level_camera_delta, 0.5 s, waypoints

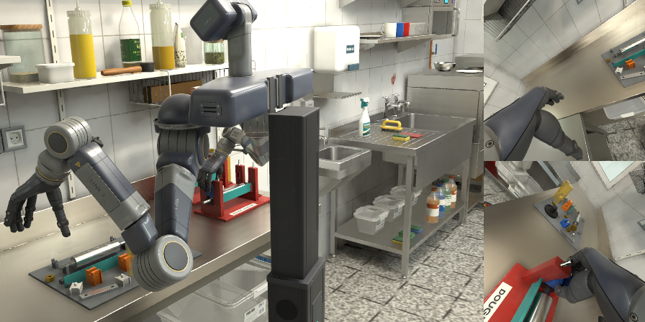R -142 639 1976, -14 99 9, -64 -2 -77, 24, tips 15 28 126, 22 67 128, 4 68 128, -12 74 122, -28 76 109. L -430 405 1010, 0 100 0, 90 0 -43, 96, tips 15 12 123, 21 -106 124, 4 -106 125, -13 -107 122, -28 -104 102. Base. Camera 768, -1 26 97, 100 3 0

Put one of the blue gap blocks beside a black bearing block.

R500510500500500500485t499502499i499491498m500495499r500500500l500500500 L500500500500500500500 B500500500
